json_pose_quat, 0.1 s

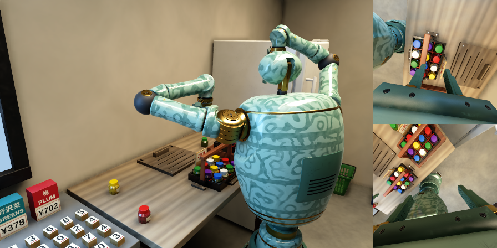R 332 -169 452, 0 0 -100, 0 -100 0, 110. L 318 213 244, -1 0 -100, 86 50 -1, 44. Base. Camera -701 730 642, 88 -37 -31, -38 -92 1
{"right": {"position": [0.332, -0.169, 0.452], "rotation": [0.000, 1.000, 0.000, 0.000], "gripper": 0.110}, "left": {"position": [0.318, 0.213, 0.244], "rotation": [0.004, -0.499, -0.867, 0.001], "gripper": 0.044}, "base": [0.000, 0.000, 0.000]}

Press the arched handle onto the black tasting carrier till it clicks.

{"done": true}
